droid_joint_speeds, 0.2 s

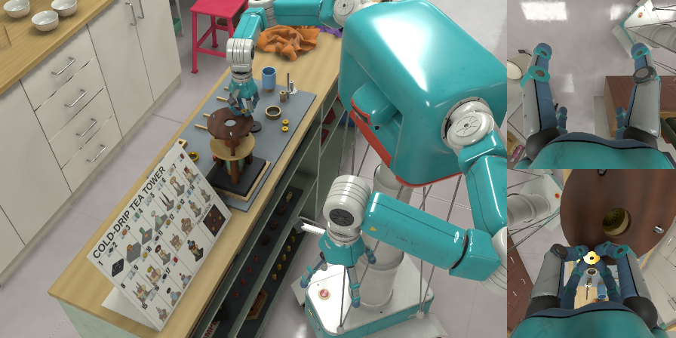R joints 44 63 -42 123 77 -100 145, 372 -290 1066, 0 0 -100, 11 -99 0, 16, tips 0 -15 121, 15 0 122, 0 15 122, -15 0 122. L joints 58 82 -38 108 98 -105 131, 405 398 1213, 0 0 -100, 0 -100 0, 126, tips 0 73 123, 73 0 123, 0 -73 123, -73 0 123. Torso joints 598. Base. Camera 710 884 2118, -20 -65 -73, -94 34 -5

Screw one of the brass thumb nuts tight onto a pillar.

[-0.10, -0.06, 0.13, -0.02, -0.02, -0.07, 1.33, 0.98, 0.000, 0.000, 0.000, 0.000, 0.000, 0.000, 0.000, 0.000, 0.000, 0.000, 0.000, 0.000, 0.00, 0.00, 0.00, 0.00, 0.00, 0.00, 0.00, 0.00, 0.000, 0.000, 0.000, 0.000, 0.000, 0.000, 0.000, 0.000, 0.000, 0.000, 0.000, 0.000, 0.000, 0.000, 0.000, 0.00]
